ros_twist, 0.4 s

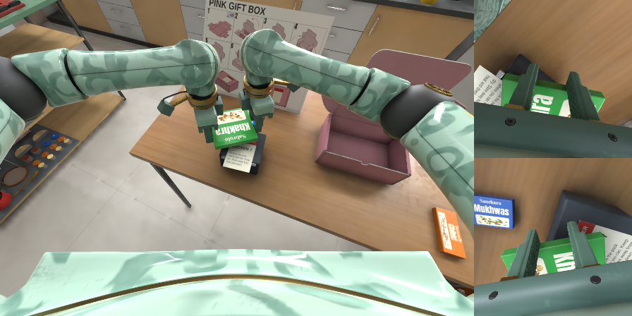R 503 -55 910, 1 -3 -100, -97 -25 0, 36. L 466 83 911, -1 3 -100, 97 25 0, 36. Base. Head 0 60. Camera 140 1 1336, 50 0 -87, 0 -100 0

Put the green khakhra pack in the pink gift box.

right_twist: {linear: {x: 0.000, y: 0.000, z: 0.000}, angular: {x: 0.00, y: 0.00, z: 0.00}}
right_gripper: {position: 0.036}
left_twist: {linear: {x: 0.000, y: 0.000, z: 0.000}, angular: {x: 0.00, y: 0.00, z: 0.00}}
left_gripper: {position: 0.036}
cmd_vel: {linear: {x: 0.009, y: -0.022}, angular: {z: -0.123}}
head: {pan: 0.00, tilt: 0.00}
